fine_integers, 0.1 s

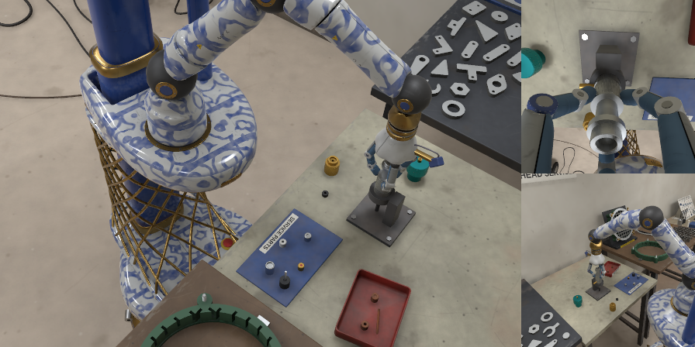R 486 275 148, -1 0 -100, -22 -98 0, 31, tips 0 -24 146, 17 14 146, -23 10 146. Base. Camera 983 -475 1213, -49 39 -78, 60 80 2
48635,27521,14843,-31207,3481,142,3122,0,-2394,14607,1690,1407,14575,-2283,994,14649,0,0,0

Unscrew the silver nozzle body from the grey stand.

48455,27549,14914,-31412,237,145,1564,0,103,13307,-893,-635,12593,1177,-502,12499,-17,0,4
